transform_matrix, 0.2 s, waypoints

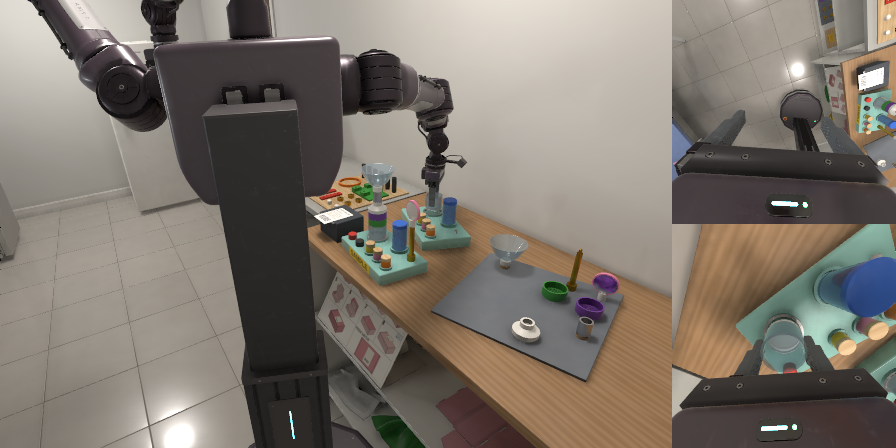R 537 -532 93, 0 0 -100, -87 50 0, 57. L 483 251 507, 0 0 -100, 0 -100 0, 110. Base. Camera -729 -56 662, 89 -9 -44, -12 -99 -5
right matrix: -0.499 -0.867 -0.002 0.537 -0.867 0.499 -0.001 -0.532 0.002 0.001 -1.000 0.093; gripper: 0.057
left matrix: 1.000 0.000 0.000 0.483 0.000 -1.000 -0.001 0.251 0.000 0.001 -1.000 0.507; gripper: 0.110
base: 0.000 0.000 0.000

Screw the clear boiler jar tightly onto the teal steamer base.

right matrix: -0.512 -0.859 0.003 0.536 -0.859 0.512 0.003 -0.531 -0.004 -0.001 -1.000 0.080; gripper: 0.053
left matrix: 1.000 0.000 0.001 0.483 0.000 -1.000 -0.001 0.251 0.001 0.001 -1.000 0.507
